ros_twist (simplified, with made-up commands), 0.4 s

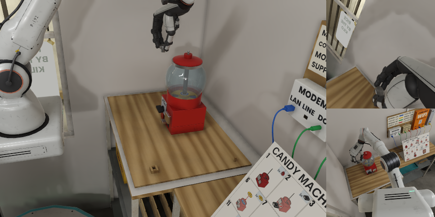R 600 186 338, -1 4 -100, -28 96 4, 21, tips 21 45 176, 34 86 178, 9 88 177, -14 61 79, -31 59 72. Base. Camera 248 -882 701, 28 81 -51, 95 -30 5

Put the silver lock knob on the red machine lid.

twist: {linear: {x: 0.120, y: -0.154, z: 0.103}, angular: {x: -0.01, y: 0.01, z: 0.12}}
gripper: {position: 0.006}
thumb: {thumb_x: 0.000, thumb_y: 0.000, thumb_z: 0.000}
index: {index_x: 0.000, index_y: 0.000, index_z: 0.000}
middle: {middle_x: 0.000, middle_y: 0.000, middle_z: 0.000}
ring: {ring_x: 0.000, ring_y: 0.000, ring_z: 0.000}
little: {little_x: 0.000, little_y: 0.000, little_z: 0.000}
cmd_vel: {linear: {x: 0.000, y: 0.000}, angular: {z: 0.000}}
